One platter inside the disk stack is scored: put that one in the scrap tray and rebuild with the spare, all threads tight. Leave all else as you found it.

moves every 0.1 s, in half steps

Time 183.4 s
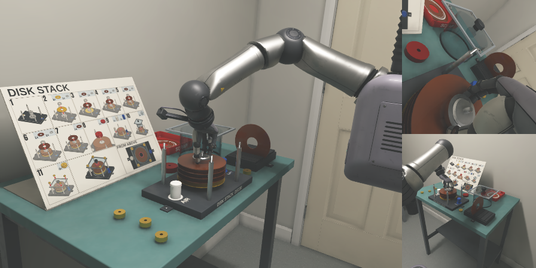C516 R505574455500600500538500592046t512510604i520568606m505569605r491536547e557500466

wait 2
Rt501506500i500497500m500497500
Rt500501500i500500501m500499500
Rt500499500i500502500m500502500
Rt500497500i500503500m500503500
Rt500496500i500504500m500504500
Rt500492500i500508500m500507500r500499502
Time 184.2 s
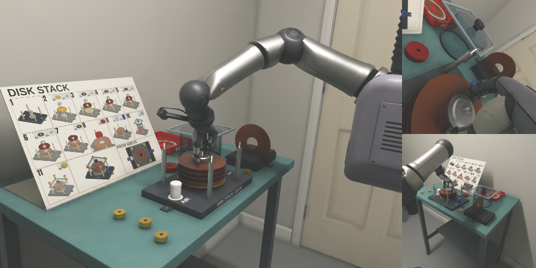C516 R505574455500600500538500592052t512507605i520571606m505572605r491536547e557500466

Ri500508499r500499504
Rt500496500i499508499r500499504
Ri500502499r500499505
Ri500499500r500499504
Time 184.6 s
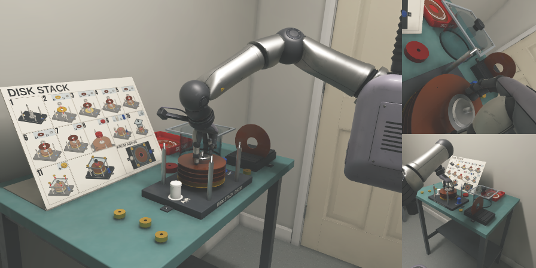C516 R505574455500600500538500592065t512501605i520580605m505577605r492535551e557500466

R502494499t501500500r500499504
R502484499
R500470497
R500454497
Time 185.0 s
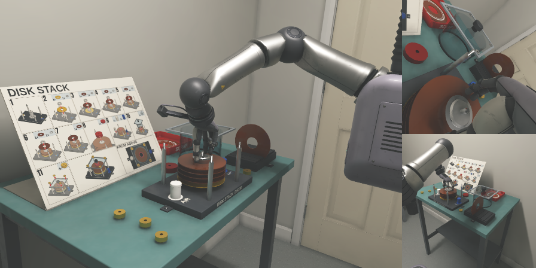C516 R506572455500600500538500592064t513501605i520578605m505577605r492534555e558499466

R500450497
R502456499
R502470499
R500484500
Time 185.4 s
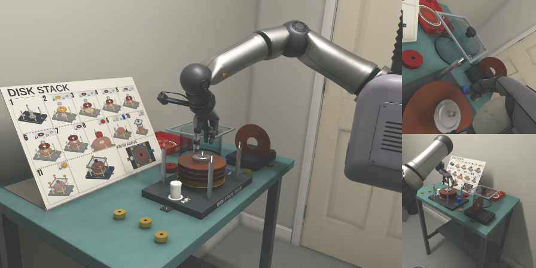C516 R506564455500600500538500592064t513501605i520578605m505577605r492534555e559496466

hold
hold
hold
R503486500501502502500t500504500i500496500m500496500
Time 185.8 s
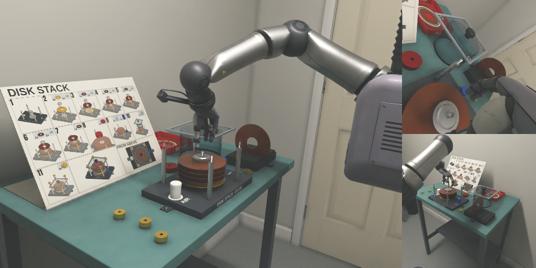C516 R505564455500600500538500592064t513501605i520578605m505577605r492534555e560496466

R509472506t500511500i500488500m500488500
R532466529505504506500t500511500i500488500m500488500
R555472557506506511500t500511500i500488500m500488500
R579484583509508516500t500510500i500488500m500488500
